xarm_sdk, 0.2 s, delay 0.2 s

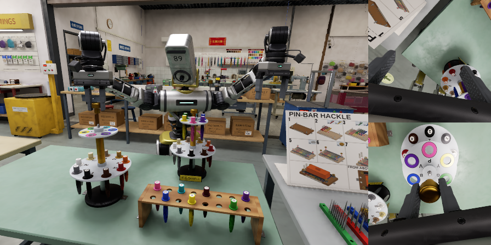R 480 -370 349, 0 0 -100, -7 -100 0, 31. L 490 259 392, 0 0 -100, 26 -97 0, 110. Base. Camera 1176 -169 477, -96 14 -26, 14 99 2
right.set_servo_cartesian([480.4, -369.8, 349.2, 180.0, -0.1, -3.8])
right.set_gripper_position(237)
left.set_servo_cartesian([490.2, 259.2, 391.9, -179.9, -0.2, 14.9])
left.set_gripper_position(850)
base.move(0.0, 0.0, 0.0)

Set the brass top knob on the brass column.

right.set_servo_cartesian([480.0, -369.8, 340.6, 179.9, -0.3, -3.6])
right.set_gripper_position(192)
left.set_servo_cartesian([489.9, 259.4, 392.0, -179.9, -0.2, 14.9])
